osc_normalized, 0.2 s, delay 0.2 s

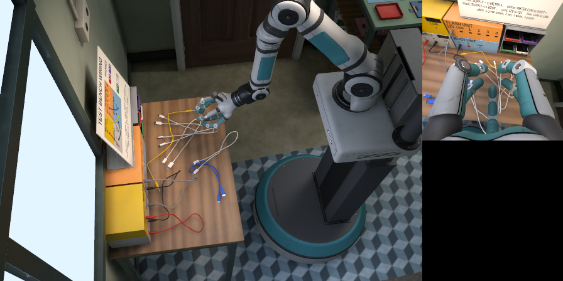R 574 -103 1006, 83 4 -55, -37 -70 -61, 40, tips 0 -28 146, 26 -9 146, 16 22 147, -17 23 147, -26 -8 146. Base. Camera 628 781 2360, -5 -49 -87, -99 11 0

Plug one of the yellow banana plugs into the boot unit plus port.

[-0.040, -0.067, 0.003, 0.026, 0.007, -0.025, 0.50, 0.000, 0.000, 0.000, 0.000, 0.000, 0.000, 0.000, 0.000, 0.000, 0.000, 0.000, 0.000, 0.000, 0.000, 0.000, 0.000, 0.000, 0.000]
